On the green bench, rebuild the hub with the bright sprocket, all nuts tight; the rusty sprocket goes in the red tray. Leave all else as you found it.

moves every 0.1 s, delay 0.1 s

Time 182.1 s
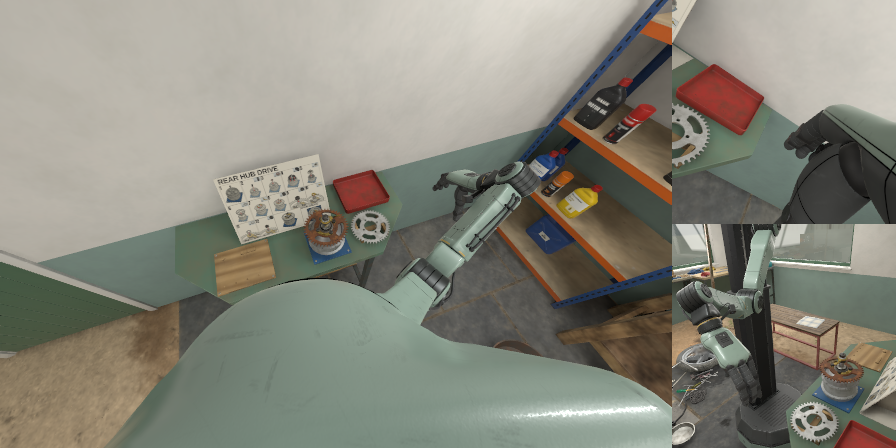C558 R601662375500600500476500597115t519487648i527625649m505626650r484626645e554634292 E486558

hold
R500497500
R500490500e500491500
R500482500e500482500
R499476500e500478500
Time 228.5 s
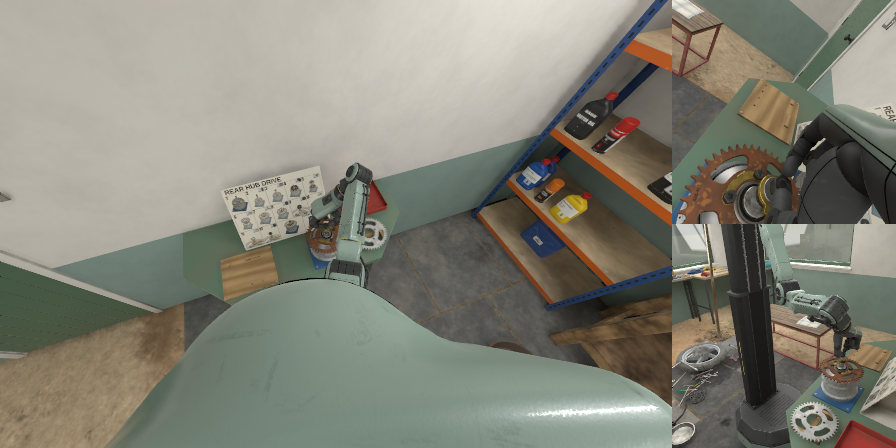C558 R493697372500600501402500478007t523537629i524572630m508553576r487552568e509647299 E486558

R500501502500503499500t500499500i501501500
R500501501499507499500
R501501500499522500500t500498500i500502500
R502501500500538500500t500497500
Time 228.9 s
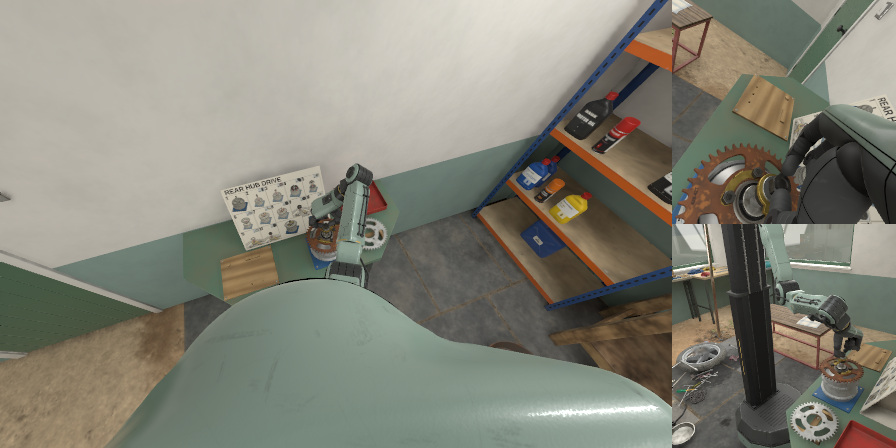C558 R493697372501600500400501495009t523536629i525574630m508553576r487552568e509650295 E486558

R501500499501544500500t500497500i499503500
R501499498501545500500t500499500i499503500
R501500499501543500500m500500501r500500501
R501501500501540500500i500502500m500499506r500498505
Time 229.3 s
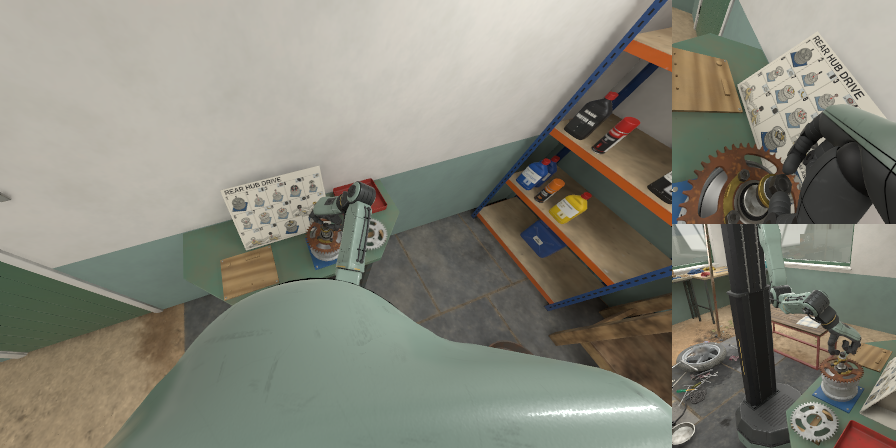C558 R494697373501600500419501558013t523533629i524577630m508553576r487552568e507658277 E486558

R501500500501538500500t499500500i499501500m500498509r500497508
R500500499501536500500m500499509r500497508
R500500498500534500500t499500500m500500507r500499506
R500500499500533500500m500501504r500500504
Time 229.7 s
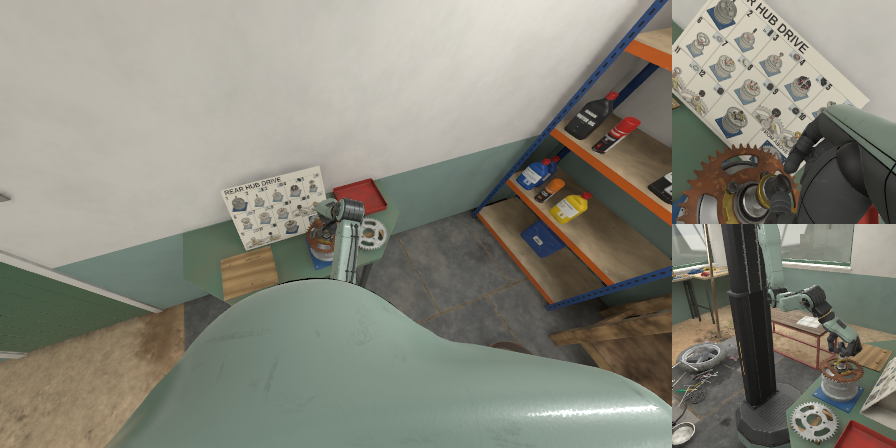C558 R494697372500600499462501592012t522534629i523578630m508552587r487548577e503662264 E486558

R500500500501532499500
R500500499501531499500
R500500499500531499500m500500501
R499500499500530499500
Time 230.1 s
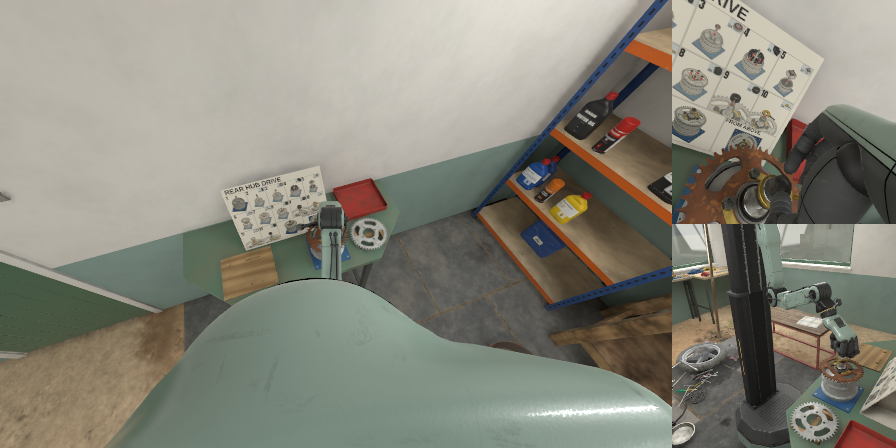C558 R495697372500600500510500600013t522534629i523578630m508552589r487548579e500663259 E486558

R499501499500531500500
R500501499500532500500
R500500499500532499500
R499500499499534499500
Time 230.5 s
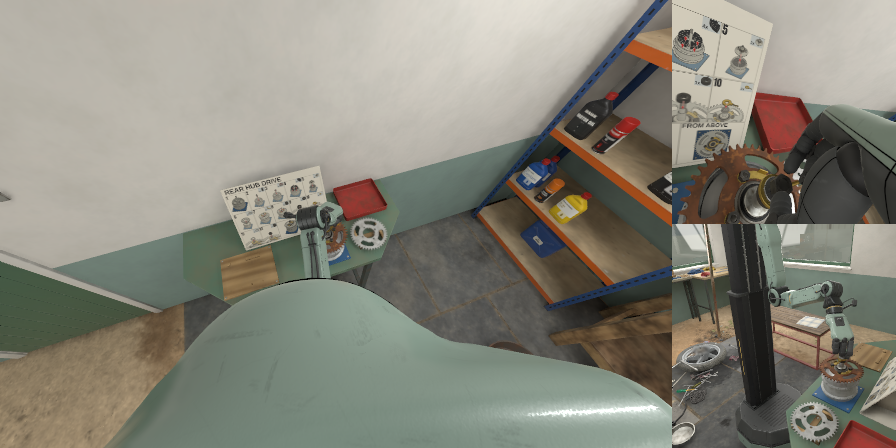C558 R495697371500600500555500584013t522534629i523578630m508552589r487548579e497662262 E486558

R499500500499536500500
R498500500499539500500
R498500499499541500500
R499500500499537499500
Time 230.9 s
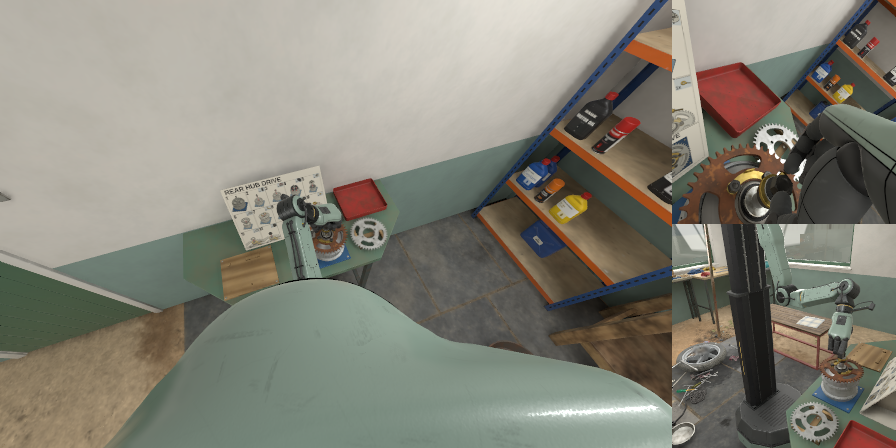C558 R494697371499600500592500539013t522534629i523578630m508552589r487548579e492659274 E486558

R500500500499522499500
R500500499499507500500
R500500499
hold
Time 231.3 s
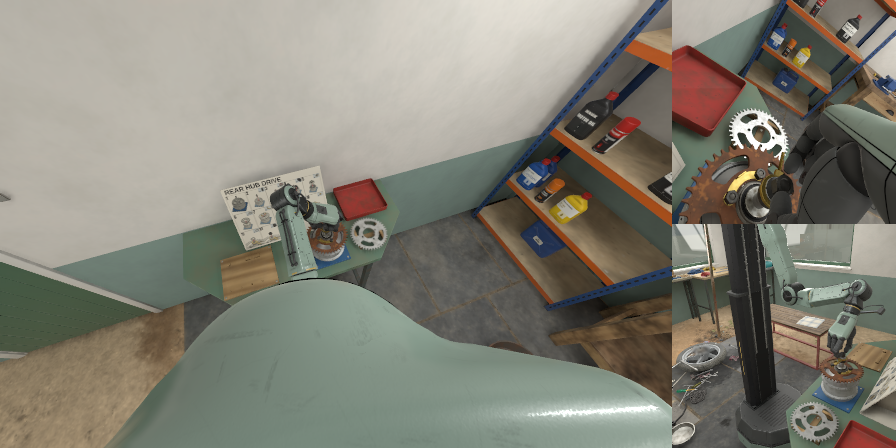C558 R494697371500600500598500520013t522534629i523578630m508552589r487548579e489657280 E486558

hold
hold
Rt500504500i500496500
R500500500500498500500t500505500
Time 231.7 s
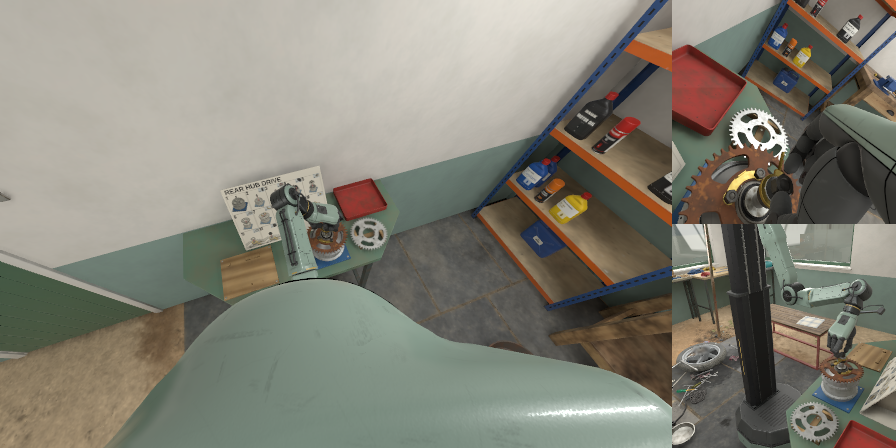C558 R494697371500600500598500520012t522534629i523578630m508552589r487548579e490657280 E486558

Ri500495500
R500500499500498500500i500495500
R500500500500496500500t500497500i500498500
R500500500500491500500t500500498i500498498m500500499
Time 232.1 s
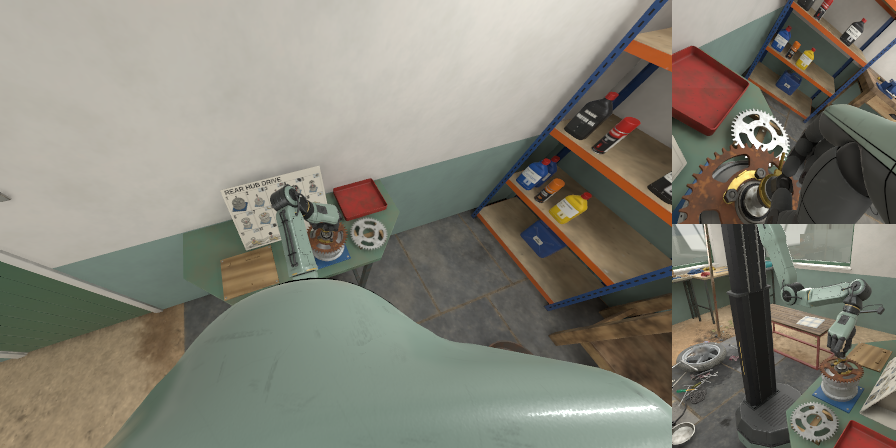C558 R494697371500600500597500525007t522537629i524574631m508552589r487548579e490657279 E486558

R500500500500478500500t501502498i501497498m500500497r500500497
R500500501500465500500m500500496r500500496
R501500500500461500500t500503499i500496499m500500496
R501500500501462501500t500504499m500500496r500501497
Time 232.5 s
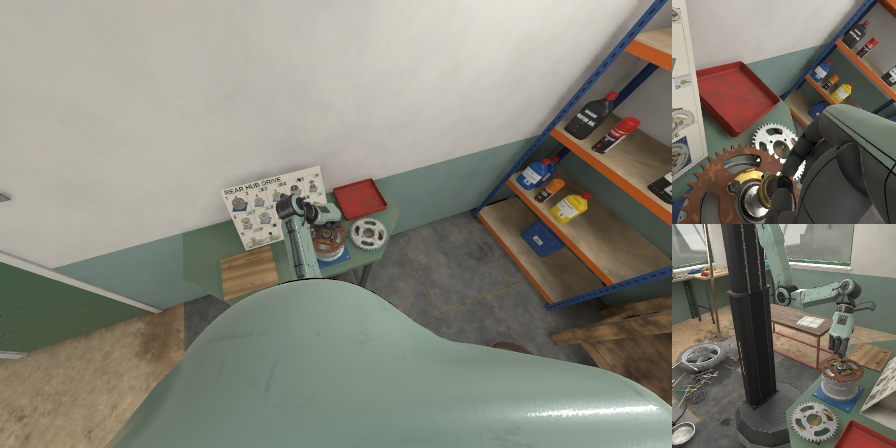C558 R494697371501600499576500565007t523537628i524573630m508552585r487549576e494661268 E486558

R501501501501464501500i501495499m500500497r500501497
R500501501500466500500t500505498i501494498m500500497r500501497
R500501501500468500500t500506498m500501497r500501497
R500501501501468500500t500508497i501493497m500501497
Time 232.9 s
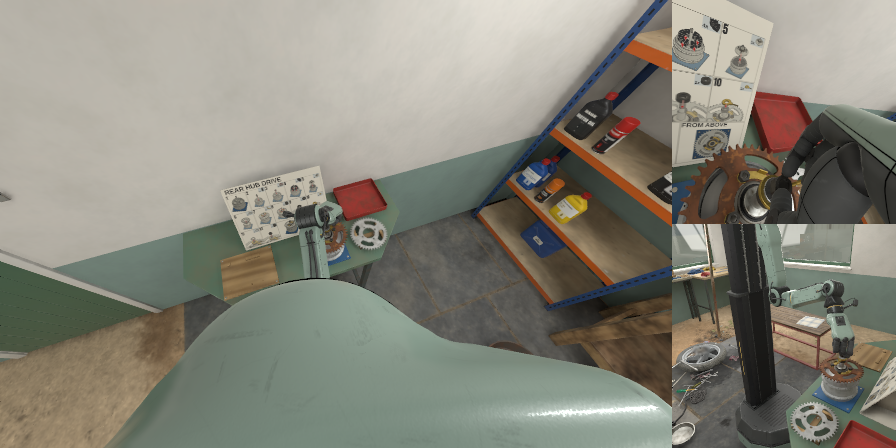C558 R494697372501600499534501594007t522537629i524573630m508553581r487550572e498663260 E486558

R500501501501468501500m500501497r500501498
R501501501500469501500t501509497i502492497r500501498
R501501501500469500500
R500501501500469500500t501510496m500500498r500500498
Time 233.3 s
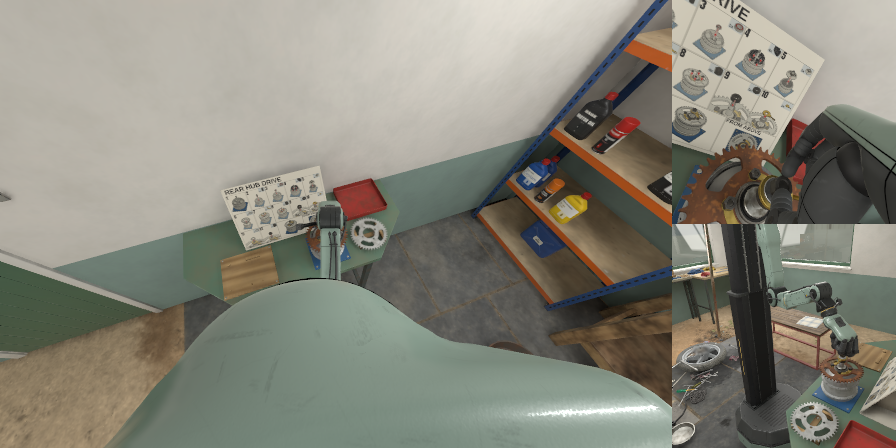C558 R494697372501600500486500599007t522537629i525572631m508554578r487551569e501663260 E486558

R500502501500468501500
R500502501500467501500
R500502501499465500500
R500502501499463500500
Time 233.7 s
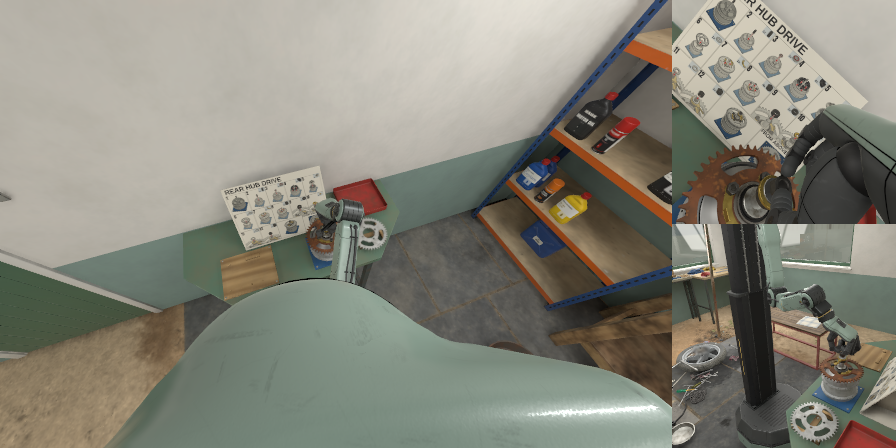C558 R494697373501600501439500580007t522537629i525572631m508554577r487551568e504661269 E486558

R500502501499462500500
R500502501499460500500
R499502501499458500500
R499502501499456501500
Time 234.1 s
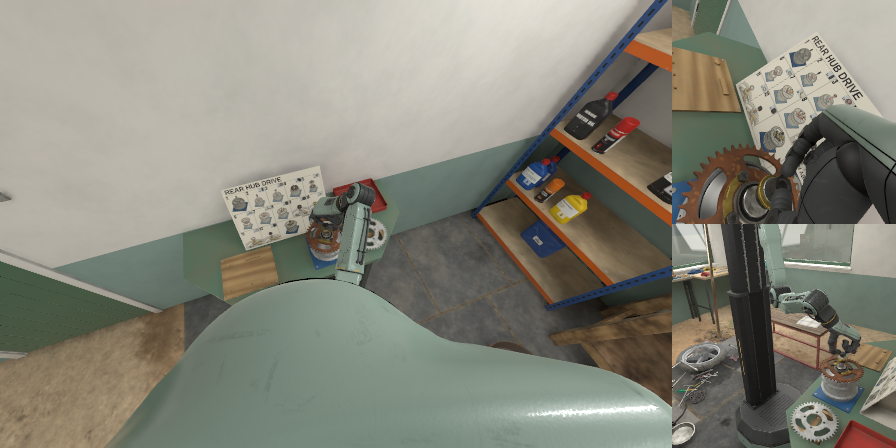C558 R494697373501600501405501530007t523537629i525572631m508554577r487551568e508655285 E486558

R499502501499455500500
R499501501499462500500
R500501501499479500500
hold
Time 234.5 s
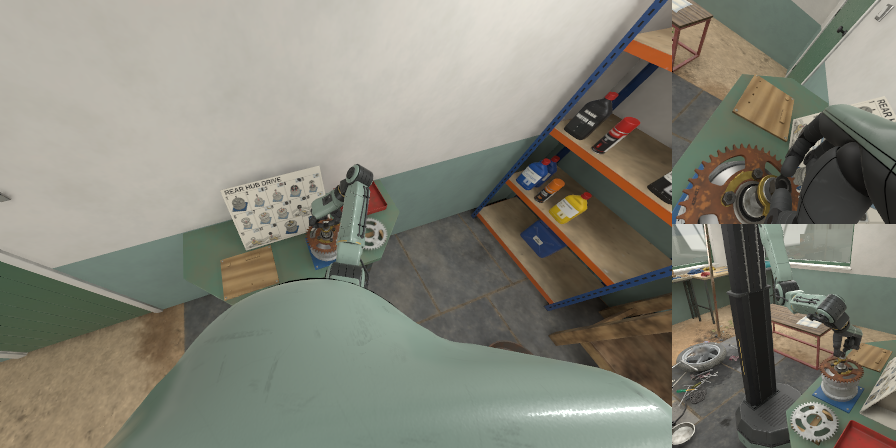C558 R493697372500600501402500479007t523537629i525572631m508554577r487551568e509647299 E486558

hold
R500500500500500500500
hold
hold
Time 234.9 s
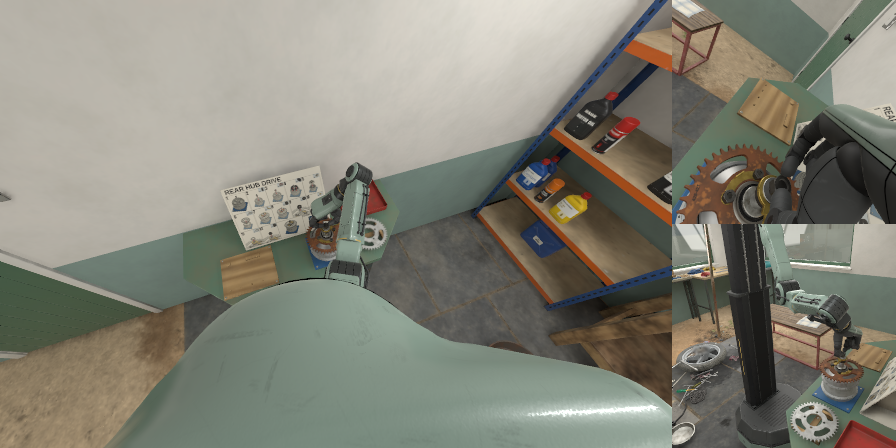C558 R493697372500600501402500478007t523537629i525572631m508554577r487551568e509647299 E486558

hold
Rt501509496m500500499r500501499
R500501501499501500500t500504498i500496498
R500502501499502500500t500499500i500500501m500500501r500499500
R500502501500503500500i500501500m500500501r500499501
R501501501500507500500t500499500
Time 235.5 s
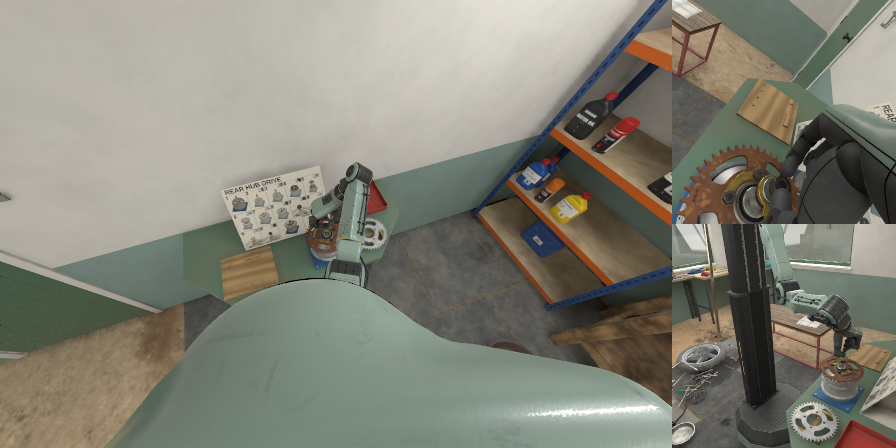C558 R493697372500600501402500480008t523536629i525572631m508554577r487551568e509647299 E486558

R501501501500522499500t500498500i500502500
R501501500500538500500t500498500i500502500
R501500499500544500500t500497500i500504500
R501499498500545500500t500498500i500504500
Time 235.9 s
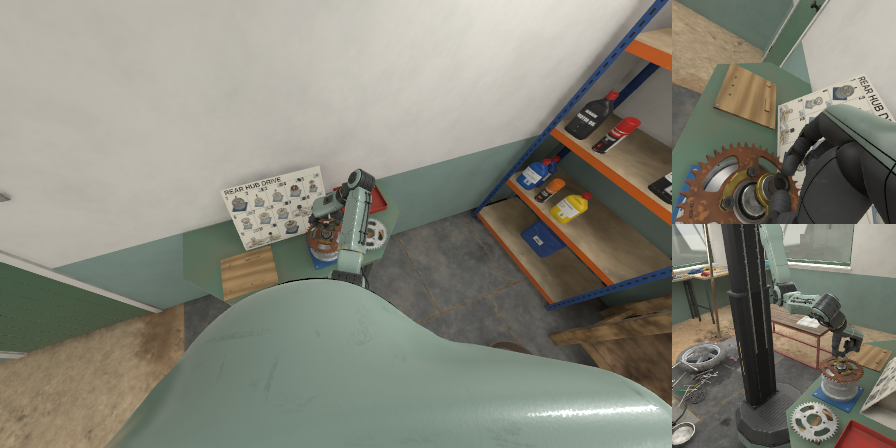C558 R494697372500600500402500520011t523534629i525575631m508554577r487551568e508654286 E486558

R501500499501543500500t500499500
R501501500501540500500t500501500i499502500m500499506r500498505
R501501500501538500500m500500507r500497507
R500500499501536500500i499500500m500500507r500498508
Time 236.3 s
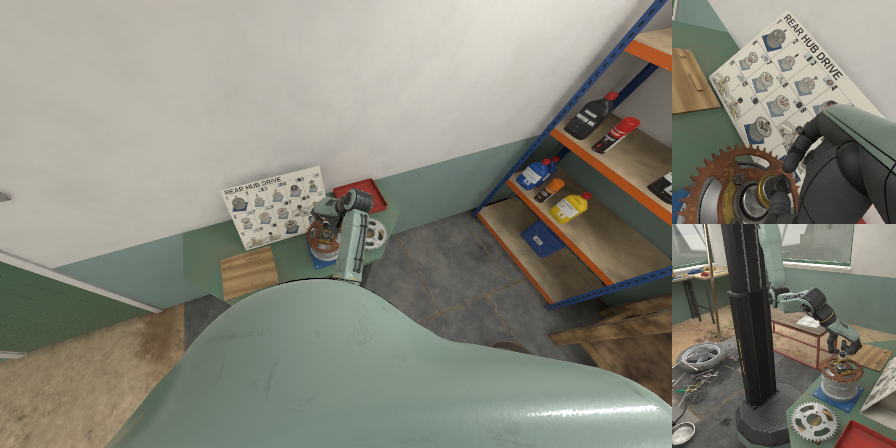C558 R494697373500600500434500575013t523533629i524579631m508553580r487549571e505661269 E486558

R500500498500534500500m500500507r500500506
R500500499500533499500
R500500499501532499500r500500502
R500500499501531499500m500500501
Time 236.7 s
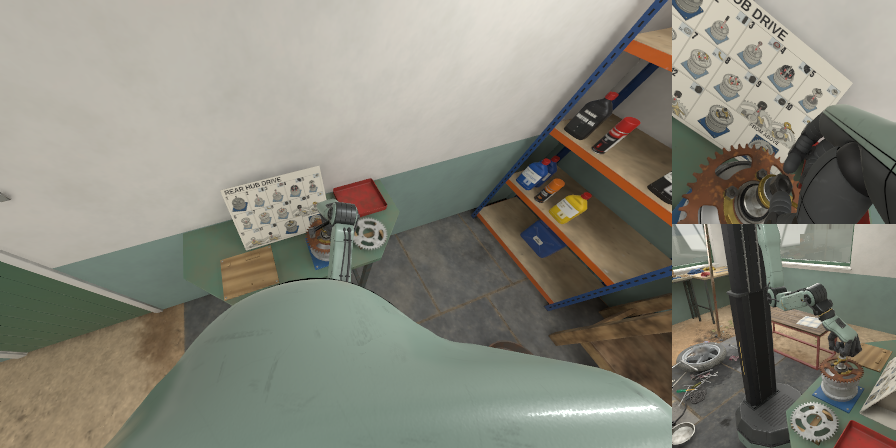C558 R494697372500600500480500598013t523534629i524579631m508553588r487549578e501663260 E486558

R500500499500530499500r500500501
R500501499500531500500
R500501499500531500500m500500501
R499500499500531499500
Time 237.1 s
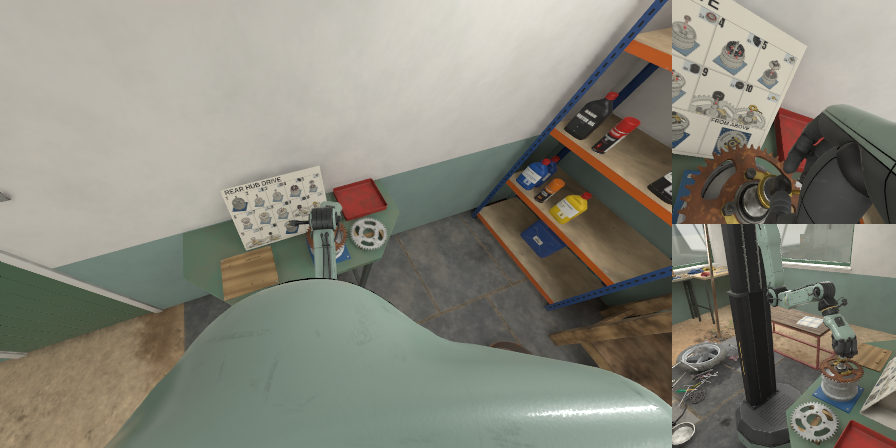C558 R495697372500600500527500596013t523534629i524579631m508553589r487548579e499663259 E486558

R499500500500532499500
R499500500499535500500
R499500500499537500500
R499500499499538500500
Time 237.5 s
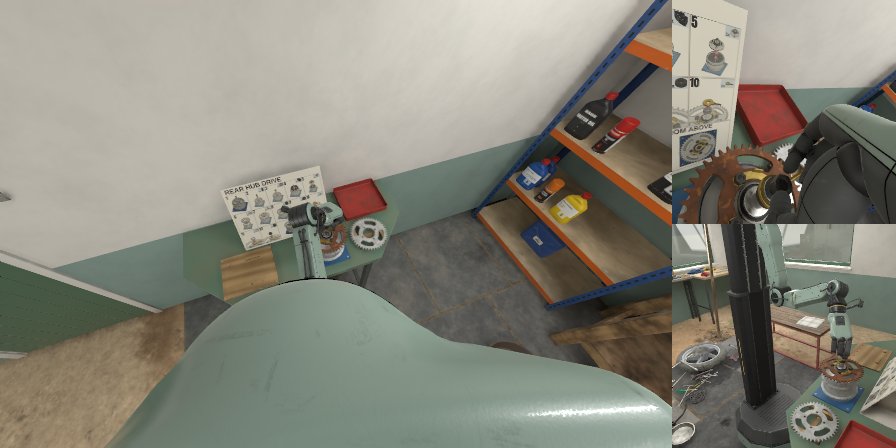C558 R494697371500600500571500570013t523534629i524579631m508553590r487548579e495661267 E486558

R499500499499540500500
R498500500499538499500
R499500500499523499500
hold
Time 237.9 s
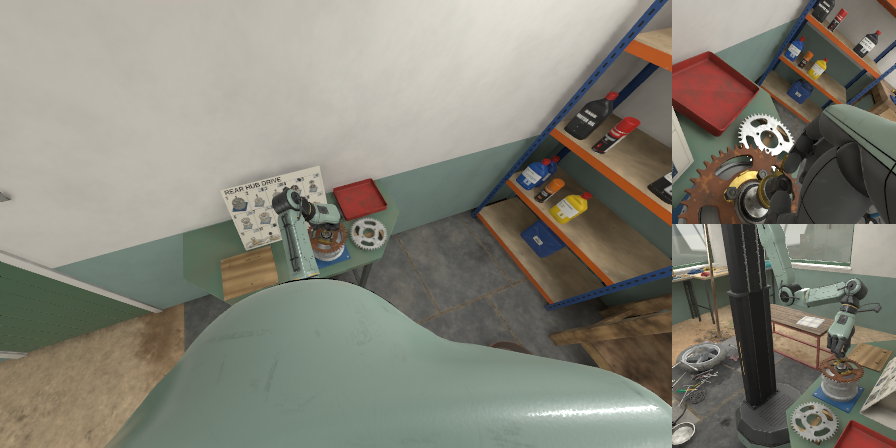C558 R494697371500600500598500522013t523534629i524579631m508553590r487548579e489657280 E486558

R500500499
hold
hold
Ri500499500
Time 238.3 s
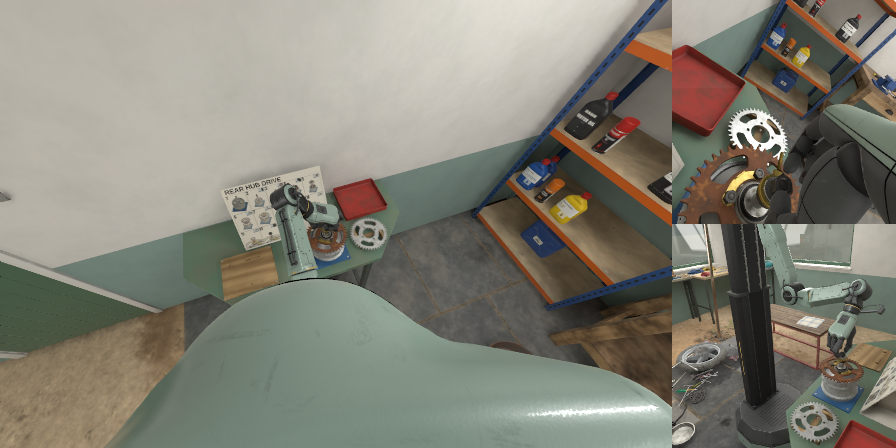C558 R494697371500600500598500520013t523534629i524579631m508553590r487548579e489657280 E486558

R500500501500499500500t500504500i500496500
R500500500500498500500t500505500i500495500
R500500499500498500500i500495500
R500500499500497500500t500498500i501495500
